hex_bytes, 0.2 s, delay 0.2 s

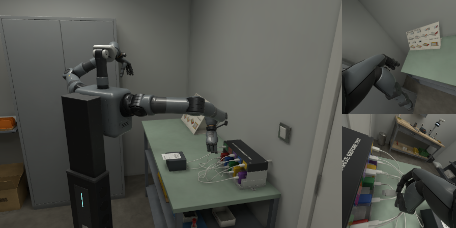R 277 683 1382, 17 98 3, -27 8 -96, 0, tips 17 37 107, 24 51 109, 6 44 70, -13 41 62. L -328 283 1859, 0 100 0, -47 0 -88, 96, tips 17 13 122, 29 -106 123, 6 -107 125, -18 -107 121. Base. Camera 1668, 0 30 95, 100 -1 0

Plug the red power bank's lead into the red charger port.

8B07A58188007F67EDFFF800800800800800800800800800800800800800800800800800800000800800800800800800800800800800800800800800800
